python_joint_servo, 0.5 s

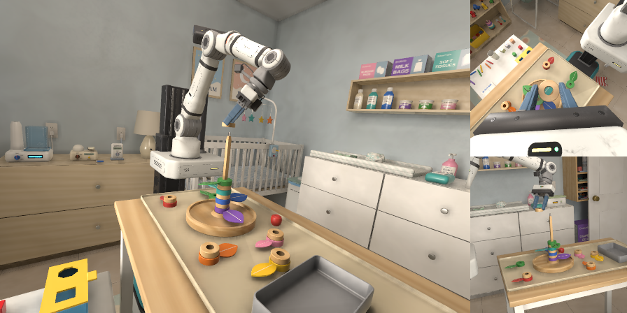R joints -3 24 91 -22 93 -36, 513 -56 322, -42 -39 -82, -68 73 0, 42. Torso joints 487. Base. Camera 1093 -462 320, -78 60 -16, 59 80 10
arm.servo_j([-0.047, 0.418, 1.593, -0.379, 1.621, -0.631])
arm.gripper.move(0.042)
torso.move(0.487)
base.move(0.000, 0.000, 0.000)

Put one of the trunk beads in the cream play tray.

arm.servo_j([-0.123, 0.457, 1.939, -0.300, 1.298, -0.380])
arm.gripper.move(0.032)
